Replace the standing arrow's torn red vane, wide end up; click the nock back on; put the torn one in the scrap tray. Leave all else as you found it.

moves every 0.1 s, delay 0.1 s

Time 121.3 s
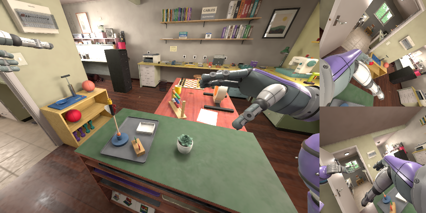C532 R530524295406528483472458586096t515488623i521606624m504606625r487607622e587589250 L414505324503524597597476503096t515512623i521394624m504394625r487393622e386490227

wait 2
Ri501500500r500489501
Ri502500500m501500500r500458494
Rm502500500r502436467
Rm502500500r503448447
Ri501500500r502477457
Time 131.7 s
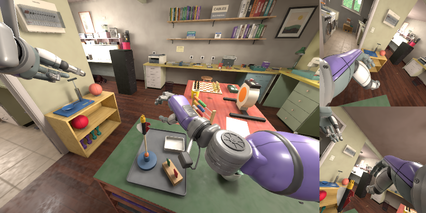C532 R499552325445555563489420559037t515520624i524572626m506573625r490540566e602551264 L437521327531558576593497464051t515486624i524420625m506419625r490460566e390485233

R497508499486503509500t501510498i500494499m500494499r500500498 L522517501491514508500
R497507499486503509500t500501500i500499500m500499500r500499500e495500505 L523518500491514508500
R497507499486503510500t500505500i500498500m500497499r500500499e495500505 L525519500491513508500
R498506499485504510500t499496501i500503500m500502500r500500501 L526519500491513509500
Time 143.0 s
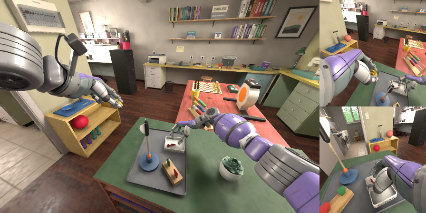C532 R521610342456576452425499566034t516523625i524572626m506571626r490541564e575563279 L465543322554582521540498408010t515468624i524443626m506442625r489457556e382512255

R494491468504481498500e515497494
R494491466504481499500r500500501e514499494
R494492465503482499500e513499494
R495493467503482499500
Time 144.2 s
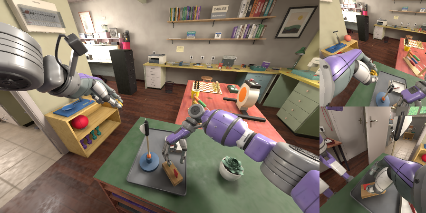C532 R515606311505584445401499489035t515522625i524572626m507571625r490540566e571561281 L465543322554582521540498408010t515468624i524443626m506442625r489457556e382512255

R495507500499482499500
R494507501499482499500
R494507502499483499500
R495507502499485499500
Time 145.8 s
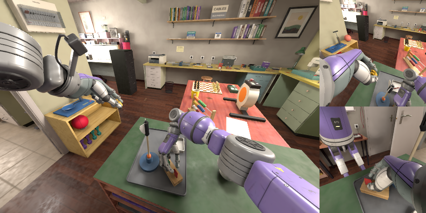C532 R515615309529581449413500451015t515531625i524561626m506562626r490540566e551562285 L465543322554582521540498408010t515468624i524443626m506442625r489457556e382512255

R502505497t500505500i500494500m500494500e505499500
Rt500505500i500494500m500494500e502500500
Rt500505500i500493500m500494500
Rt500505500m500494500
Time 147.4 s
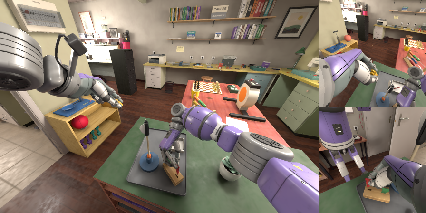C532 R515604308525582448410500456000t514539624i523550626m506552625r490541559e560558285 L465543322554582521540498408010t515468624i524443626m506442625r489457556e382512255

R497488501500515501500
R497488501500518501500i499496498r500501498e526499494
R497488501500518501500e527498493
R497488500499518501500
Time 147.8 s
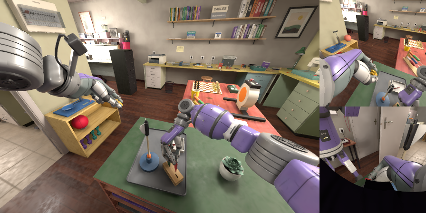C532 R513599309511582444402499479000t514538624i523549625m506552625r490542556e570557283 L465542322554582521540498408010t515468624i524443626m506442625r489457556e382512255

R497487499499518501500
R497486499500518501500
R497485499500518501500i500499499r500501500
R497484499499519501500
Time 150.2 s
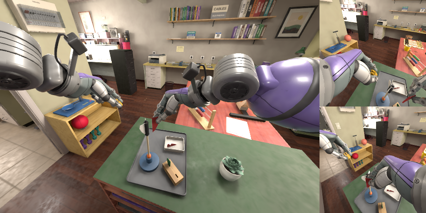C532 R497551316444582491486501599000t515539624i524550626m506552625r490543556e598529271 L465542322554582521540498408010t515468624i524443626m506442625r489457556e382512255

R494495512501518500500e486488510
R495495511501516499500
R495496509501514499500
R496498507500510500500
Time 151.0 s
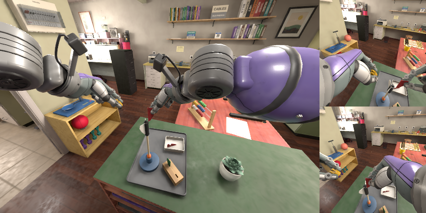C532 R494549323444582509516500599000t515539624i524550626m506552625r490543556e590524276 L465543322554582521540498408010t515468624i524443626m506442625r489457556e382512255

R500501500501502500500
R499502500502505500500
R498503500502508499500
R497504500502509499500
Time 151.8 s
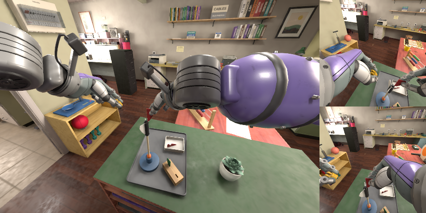C532 R493551324447582521531496595000t515539624i524550626m506552625r490543556e585523279 L465543322554582521540498408010t515468624i524443626m506442625r489457556e382512255

R500500500
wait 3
R500500499
R499500498t502511496i498495498m500495497
R499501498
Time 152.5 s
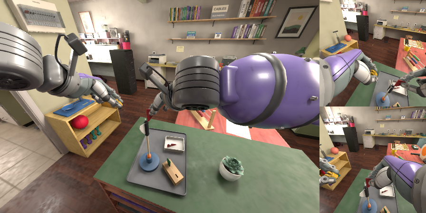C532 R493551323447582521531496595000t515539624i524550626m506552625r490543556e585523279 L465543322554582521540498408010t515468624i524443626m506442625r489457556e382512255

R500503499
R500504500500501500500
R500502499e499497500
R499502498500500499500
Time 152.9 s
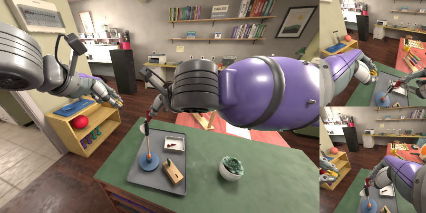C532 R493552323447582522532496595000t515540624i524551626m506552625r490543556e585523279 L465542322554582521540498408010t515468624i524443626m506442625r489457556e382512255

R500503499
R500503499499503498500
R499503498499508498500
R498502498500511499500
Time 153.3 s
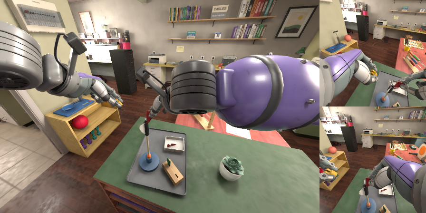C532 R493553322450583524537495593000t515540624i524551626m506552625r490543556e582522280 L465542322554582521540498408010t515468624i524443626m506442625r489457556e382512255

R498501498500513499500
R499502498500509498500t502512496i498494498m500494497
R499504500500502498500t502513495i498493497m499493496
R500505502499498498500t502514495i498492497
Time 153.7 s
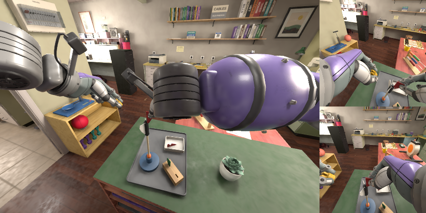C532 R493553322455584530547494588000t515540624i524550626m507552625r490543556e577521283 L465542322554582521540498408010t515468624i524443626m506442625r489457556e382512255

hold
Rm500493497
hold
hold
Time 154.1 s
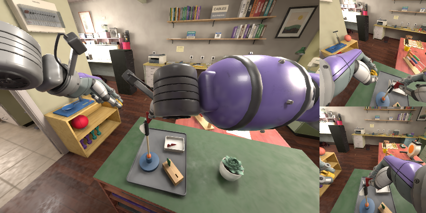C532 R493554322455585529546494588000t515540624i525550626m506552625r490543556e577521283 L465542322554582521540498408010t515468624i524443626m506442625r489457556e382512255

R500503501498498499500t502516494i497492497m499491496
R499506502497497497500
R499510502
R499515501498498498500
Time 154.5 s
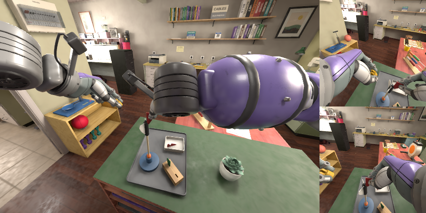C532 R493556323457586526544495590000t515540624i524550626m506552625r490543556e577522283 L465542322554582521540498408010t515468624i524443626m506442625r489457556e382512255

R500517500e501505500
R500519500
R499519500
R499519500
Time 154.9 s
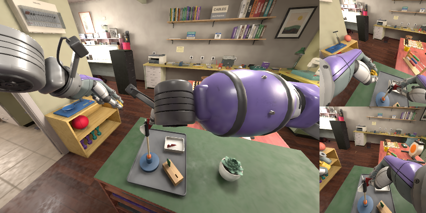C532 R493564323457587525543496590000t515540624i524550626m506552626r490543556e577526284 L465544323554582521540498408010t515468624i524443626m506442625r489457556e382513255

R499515500
R499512500
R499509500
R500507500
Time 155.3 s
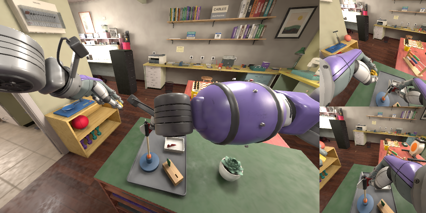C532 R493568323457587525543496590000t515540624i524550626m506552625r490543556e577529284 L465544323554582521540498408010t515468624i524443626m506442625r489457556e382513255

hold
R499505500
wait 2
R499503500t501512495i498494497m499493496 Lt500486496i499508497m500505498
R499500500t500504499i499498499m500498499 L500500501t501481494i498511496m500508497
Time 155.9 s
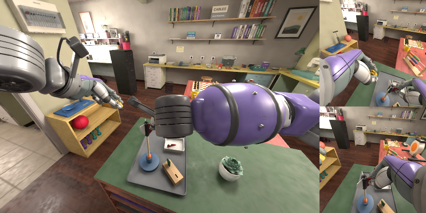C532 R493568323457587525543496590000t515540624i524550626m506552625r490543556e577529284 L465544323554582521540498408010t515468624i524443626m506442625r489457556e382513255

R500499500t500499500i500501500m500501500 L504502501500500502500t501481493
R501497499t500499500i500501500m500501500 L508504501499501504500t502480493i498512496m500509496
R505492497t500498500i500502500m500502500 L516507502498502507500
R510486496501499502500t500498500i500502500m500502500e514491493 L522510503498503511500
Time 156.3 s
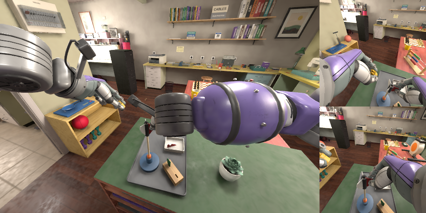C532 R494567322458587524543496590000t515538624i524553626m506554626r490543556e578528283 L468545323549585519539499408009t515467624i525444626m507442626r489457556e385508259

R520484493503498505500t500494500i500507500m500506500r500499502 L529513503497504514500i497511496m499510496
R529487491504496508500t500489500i500516501m500511500r500499505 L532515503496504515500
R534490491504495512500t500484500i500515500m500515499r500497507 L532515503496504515500
R536493491505494513500t500489500i499512499r500498507 L529516503496504515500e544481528
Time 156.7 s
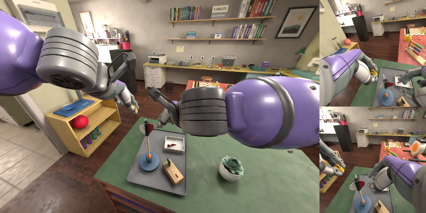C532 R504560319447580526539496592022t515528624i524566626m506564626r490542560e594528273 L480551324530594512533502406009t515467624i526444626m506442626r489457556e402495272

R528496492504495511500t500495500m500507500r500499505e541511462 L521514503498503511500
R518497494503497507500t500499500r500500503e525506473 L514512502499502507500
R507498497i500501500 L506508501
Rr500500501 L502506500499500501500
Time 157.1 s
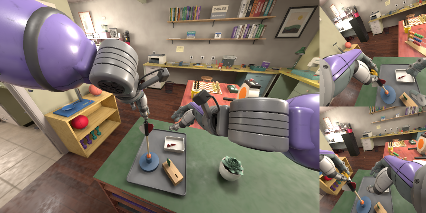C532 R512558316437573527535496594034t515522624i523571625m506571625r490540565e607532262 L486556325519598509530503405009t515467624i526444626m506442626r489457556e413491278

Lt503480493i496511496
L500501500
R501500500
hold
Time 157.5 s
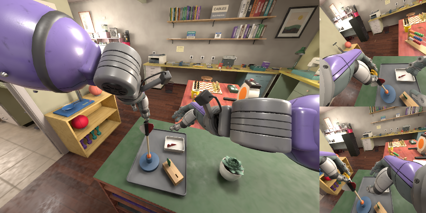C532 R512558316437573527535496594034t515522624i524571625m506571625r490540566e607532261 L487557324519598509530503405009t516467624i525444626m506443626r489457556e414492279

hold
L500501500500499501500t503481493m500508496
L500502499500499502500t502482494i497511496m500507496e503504505
L500503499501498503500e503506507
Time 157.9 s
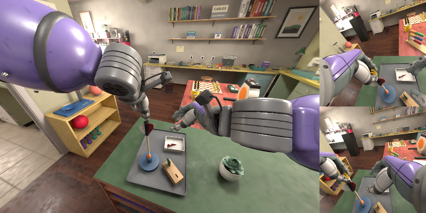C532 R512558316437573527535496594034t515522624i524571625m506571625r490540566e607532261 L487557324517598509531503405009t516467624i525443626m506443625r489457556e414492280

L499504499501498503500t501483494
L500505500500499502500m499507497
L500504500
L500504500e500504503
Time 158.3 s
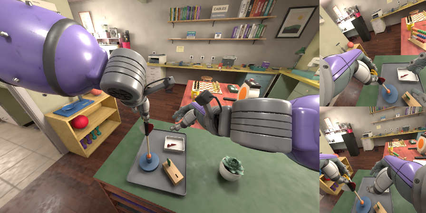C532 R512558316437573527535496594034t515522624i524571625m506571625r490540566e607532261 L486559324514598510532504406009t516467624i524443626m506443625r489457556e416493281

L500504500e500504503
Le501503502
hold
hold
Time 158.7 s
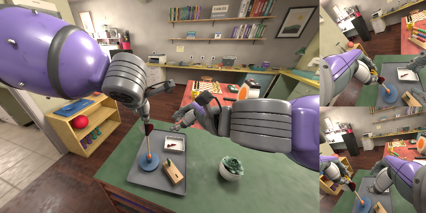C532 R512558316437573527535496594034t515522624i524571625m506571625r490540566e607532261 L486560324514599510532504406009t516467624i524443626m505443625r489457556e416494282

hold
L500501500
L500503500
L500504500
L500505500e500507504
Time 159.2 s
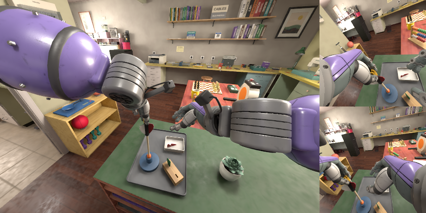C532 R512558316437573527535496594034t515522624i524571625m506571625r490540566e607532261 L486561324514598510532504405009t516467624i524443626m505443625r489457556e416495282

L500506500e499509505
L499507500t501482494e499510505
L500508500t502479493i497512495m500508497e499509505
L500508500499500501500t502477491i497513494m500509496
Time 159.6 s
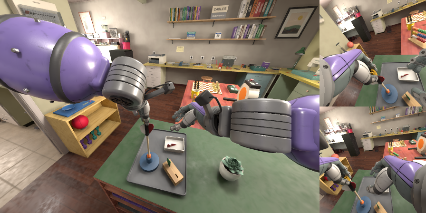C532 R512558316437573527535496594034t515522624i524571625m506571625r490540566e607532262 L486562325515598511532505406008t516467624i524444626m505443625r489457556e415498284

Li497513495m500508497
L500507499
hold
L500508500t503472488i496516493m500511495
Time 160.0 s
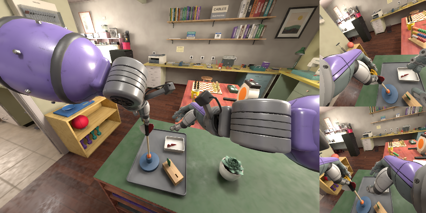C532 R512558316437573527535496594034t515522624i524571625m506571625r490540566e607532262 L486562325514598511532505406008t516467624i524444626m505443625r489457556e415498284

L500509500t503470487i496517492m500512494
L500511499m500512495
L500512499
L500512499m499513494
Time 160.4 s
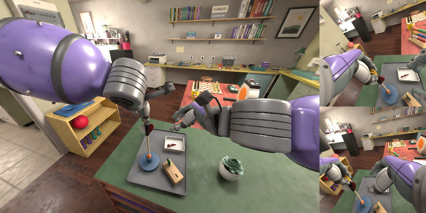C532 R512558316437573527535496594034t515522624i524571625m506571625r490540566e607532262 L486562325514598511532506406008t516467624i524445626m506443624r489457556e415498284

hold
hold
L500508499t501484495i498508497m500507498
L499505499t501500500i500499500m501500500
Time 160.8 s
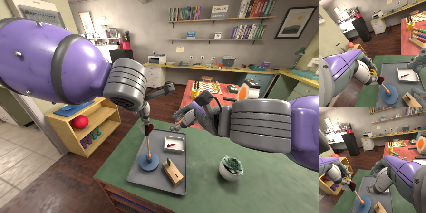C532 R512558316437573527535496594034t515522624i524571625m506571625r490540566e607532262 L486562325514598511532506406008t516467624i524444625m505444624r489457556e415498284

L499502500t500501500i500499500m501499500
L500501500t500502500i500499500m500498500
L500500500t499502500i500499500m500498500
Lt499502500i500498500m500497501
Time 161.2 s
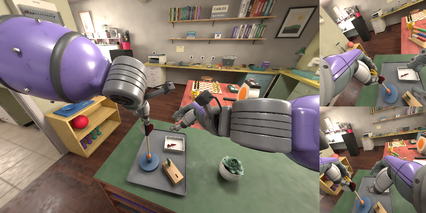C532 R512558316437573527535496594034t515522624i524571625m506571625r490540566e607532261 L486561324514599510532505405013t517470624i524442626m506441624r489457556e415497284

L501498500498500501500t499507500i501489500m500490501r500501504
L501497501496500502500t499505500i500487499m500490501r500501505
L501496501496500503500t499503500i499492499m500494500r500501505
L501497501496500503500i499498499m500499500r501501505
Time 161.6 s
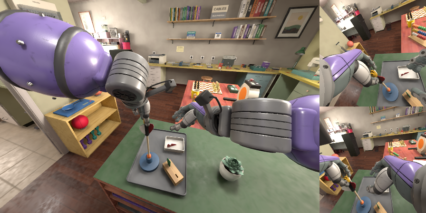C532 R512558316437573527535496594034t515522624i524571625m506571625r490540566e607532261 L486561324511599505532501405029t515475624i524430625m506432625r489458561e416496284

Li499502500r501501504
Lr500501504
hold
hold
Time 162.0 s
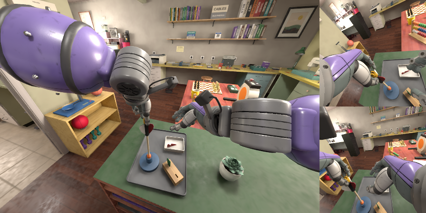C532 R512558316437573527535496594034t515522624i524571625m506571625r490540566e607532261 L486560324510599503532500405027t515475624i523432625m506433625r490459566e417496284

Lt500495500i500504500m500504500
L500501500
Li500504500
Lt500496500i500504500m500504500
Lt500496500i500504500
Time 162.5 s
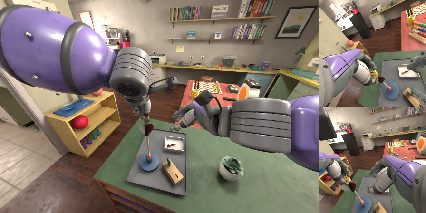C532 R512558316437573527535496594034t515522624i524571625m506571625r490540566e607532261 L486560324510599503532500405019t515470624i523436625m506436625r490459566e417496284

Lt500496500i500504500m500504500
Lt500501500i500504500m500504500
Li500504500m500499500
L499500500500505500500i500505500
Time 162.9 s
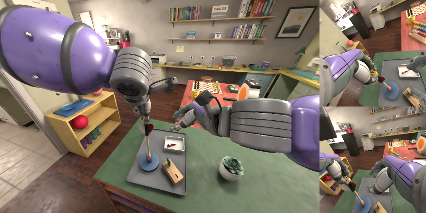C532 R512558316437573527535496594034t515522624i524571625m506571625r490540566e607532261 L486560324510599503532500405014t515470625i523441625m506440625r490459566e417496284

L499501500500510500500t500498500i500501500m501500500
L500501500500513500500t501487496i499504498m500506498r500500499e487508497
L500501500500514500500t502480494i498507497m500510497r500500497
L500502500500512500500t501485495i499506497m499507497
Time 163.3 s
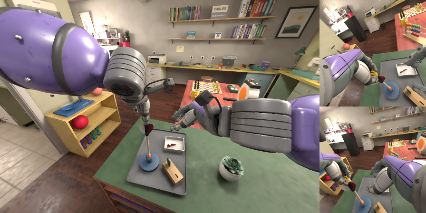C532 R512558316437573527535496594034t515522624i524571625m506571625r490540566e607532261 L486560324510599502518500402012t515468624i524442625m506440625r490459565e412498283

L500503500500509500500t501484495i499508497m500508497r500500497
L499504500t501481493i498510496m500509496r500500497
L499505501t502478492i498511496m500510496
L500507501t502475490i497512495m499511495r500499497
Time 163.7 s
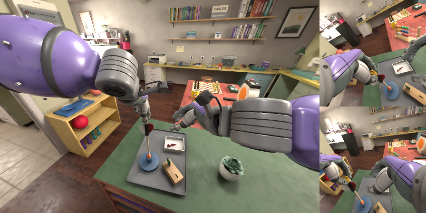C532 R512558316437573527535496594034t515522624i524571625m506571625r490540566e607532261 L486561324510599501507500400010t516467624i524443625m507441624r490459561e410500282

L500508500t502473489i497513495m499512494r500499497
L500509500499500500500t503471488m499513494
L499509500r500499497
L499509500
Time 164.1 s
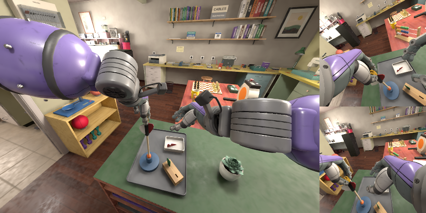C532 R512558316437573527535496594034t515522624i524571625m506571625r490540566e607532262 L486562325511599501507501400009t516467624i523444625m506442624r490458558e410500282

hold
hold
L499503500t502478491i499509496m499509496r500499499
L499498500t501483495i499506498m499507498
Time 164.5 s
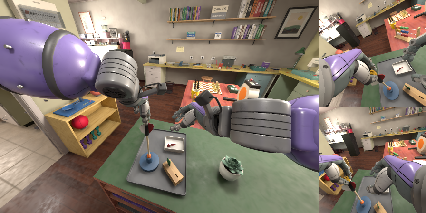C532 R512558316437573527535496594034t515522624i524571625m506571625r490540566e607532262 L486561325510599501507500400009t516467624i523444625m506441624r490457556e410500282

L499497500t501487496i499505498m500505498
L500498500t501490497i499504499m500504499
Lt500495498i500502499m500502499
Lt500496499r500501501
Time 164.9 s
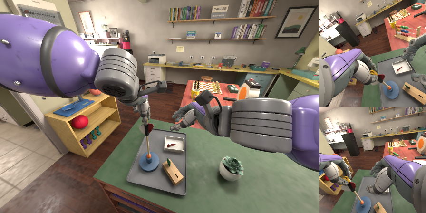C532 R512558316437573527535496594034t515522624i524571625m506571625r490540566e607532261 L486561324510599500507500400011t516467624i524442625m506441625r490457555e410499282

Li499502499m500502499r500501503
Lt500496499
Lt500498500i500501500m500501500r500500501
L499500500t500499500i501500500m499500500r500499498
Lt500501500i500499500m500499500
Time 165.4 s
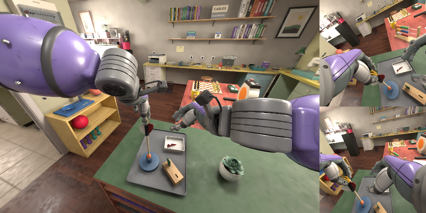C532 R512558316437573527535496594034t515522624i524571625m506571625r490540566e607532261 L486561324510599500507500400013t516469625i524442625m506440625r490457558e410499282

Li500498500m500498500
L500498500t500502500i500498500m500497500
L500496500t500503500i500497500m500497500
L500491500t500508500i500490500m500491500r500502503e498500499
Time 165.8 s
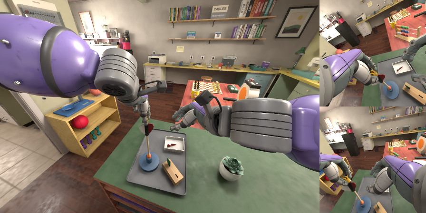C532 R512558316437573527535496594034t515522624i524571625m506571625r490540566e607532261 L486560324510599501507500400017t516471625i524440625m506438625r490457556e410499281

L500486500t500513500i500485500m501486500r500503506
L498483500500500499500t500513499i500484500m501485500r500503507
L494481500502500497500t499509500r500501506
L488482499503500494500r500500504
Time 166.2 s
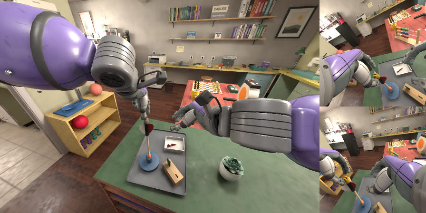C532 R512558316437573527535496594034t515522624i524571625m506571625r490540566e607532261 L486554324512599501507500400045t516483624i524424625m506423625r490460562e408498279

L482485499503500490500r500500503
L477488499504499487500
L473490499505499486500
L471492499506499486500
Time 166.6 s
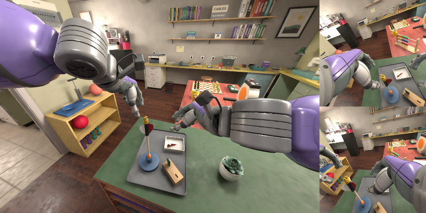C532 R512558316437573527535496594034t515522624i524571625m506571625r490540566e607532261 L478548324527596507508505400050t515486625i524421625m507421625r490460566e393505269

L471492499506499485500
L473493499505499486500
L476494499505500487500
L481496499504500490500
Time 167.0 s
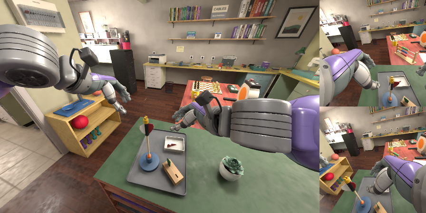C532 R512558316437573527535496594034t515522624i524571625m506571625r490540566e607532261 L467544324546587515511511401050t515486625i524421625m507421625r490460566e380518255

L487497500502500493500
L494498500501500496500
L498499500
hold
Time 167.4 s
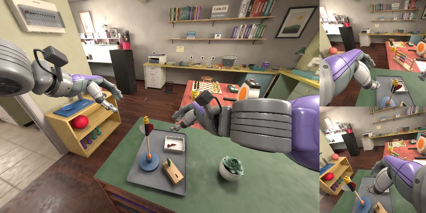C532 R512558316437573527535496594034t515522624i524571625m506571625r490540566e607532261 L462543324554582518512514402050t515486625i524421625m507421625r490460566e377523250

hold
hold
hold
hold
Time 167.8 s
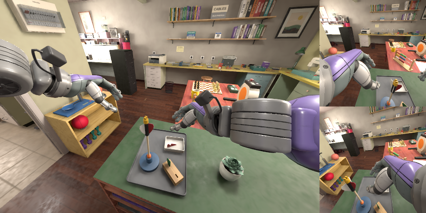C532 R512558316437573527535496594034t515522624i524571625m506571625r490540566e607532261 L462542324554582518512513402050t515486625i524421625m507421625r490460566e377523250

hold
hold
hold
hold
